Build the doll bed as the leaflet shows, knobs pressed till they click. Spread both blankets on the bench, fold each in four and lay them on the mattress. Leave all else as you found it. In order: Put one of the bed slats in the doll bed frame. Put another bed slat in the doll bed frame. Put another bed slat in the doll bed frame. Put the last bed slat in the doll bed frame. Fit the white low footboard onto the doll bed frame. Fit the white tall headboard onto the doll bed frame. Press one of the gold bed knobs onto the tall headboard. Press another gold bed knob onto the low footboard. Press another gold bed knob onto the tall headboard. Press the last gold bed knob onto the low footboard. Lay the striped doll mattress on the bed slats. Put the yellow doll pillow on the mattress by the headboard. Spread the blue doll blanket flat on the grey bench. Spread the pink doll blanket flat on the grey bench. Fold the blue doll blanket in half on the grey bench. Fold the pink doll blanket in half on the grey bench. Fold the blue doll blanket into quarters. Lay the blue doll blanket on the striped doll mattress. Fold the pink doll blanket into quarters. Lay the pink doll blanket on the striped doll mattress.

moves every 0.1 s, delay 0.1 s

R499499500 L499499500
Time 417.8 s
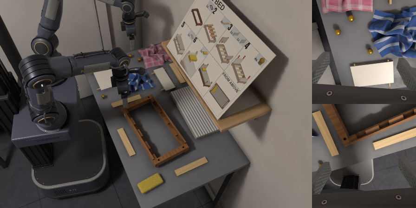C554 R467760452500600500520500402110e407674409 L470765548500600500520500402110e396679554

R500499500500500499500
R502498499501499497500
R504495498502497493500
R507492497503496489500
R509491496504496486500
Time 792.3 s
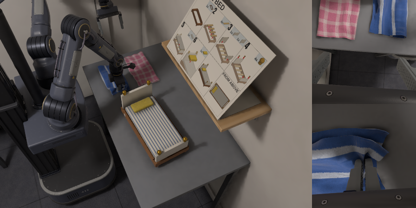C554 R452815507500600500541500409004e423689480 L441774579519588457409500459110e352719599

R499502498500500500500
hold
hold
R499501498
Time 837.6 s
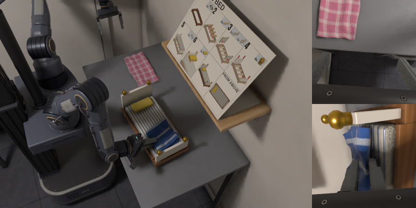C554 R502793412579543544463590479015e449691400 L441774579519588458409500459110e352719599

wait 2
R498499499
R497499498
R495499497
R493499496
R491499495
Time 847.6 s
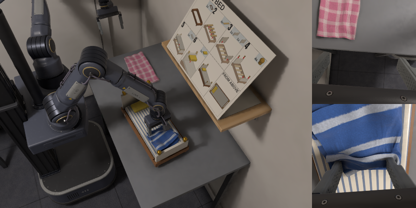C554 R505796428500600500413500451071e448683428 L441774579519588457409500459110e352719599

hold
R499500499
R499497499
R499492499
R498486501
R497480502
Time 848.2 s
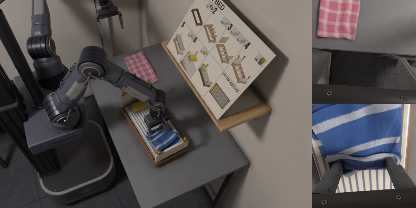C554 R505795428500600500413500451071e447683428 L441774579519588457409500459110e352719599

R497477503
R498476503
R498477503
R498481502
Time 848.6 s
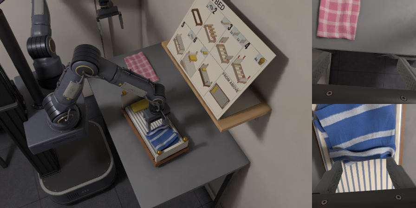C554 R504785430500600500413500451071e441679426 L441774579519588457409500459110e352719599

R498488501
R498495500
hold
hold
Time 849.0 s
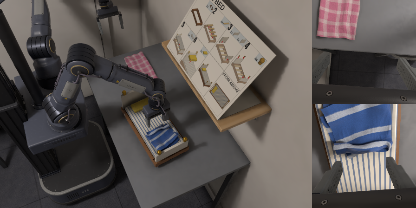C554 R504780431500600500413500451071e439678426 L441774579519588457409500459110e352719599

hold
R502500497
R505502494500500500491
R510504490
R514505487500500500482
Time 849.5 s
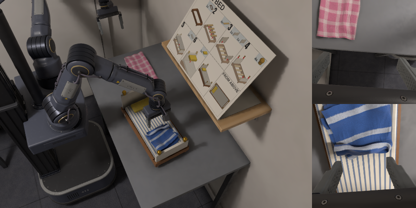C554 R505781429500600500413500451071e441679426 L441774579519588457409500459110e352719599

R515506484
R515507484500500499496
R513508487
R509509490
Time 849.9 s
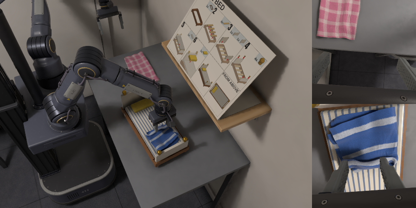C554 R512784423500600500413500451050e447682426 L441774579519588457409500459110e352719599

R504511494
R501512497
R500513500
R499513500
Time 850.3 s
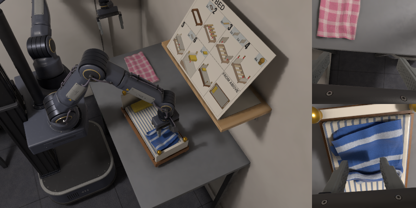C554 R514789421500600500413500451050e450685426 L441774579519588458409500459110e352719599

R498511501
R497509502
R497505504
R496502506
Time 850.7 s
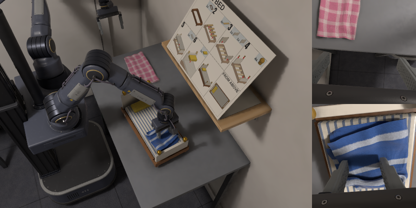C554 R513793422500600499413500451050e452686427 L441774579519588458409500459110e352719599

R496501507
R495501507
R494500507
R495500507
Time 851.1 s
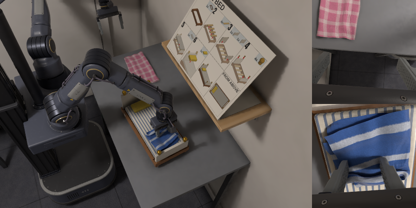C554 R512794425500600499413500451050e451685428 L441774579519588458409500459110e352719599

R495500507
R495501507
R495500507
R496500506
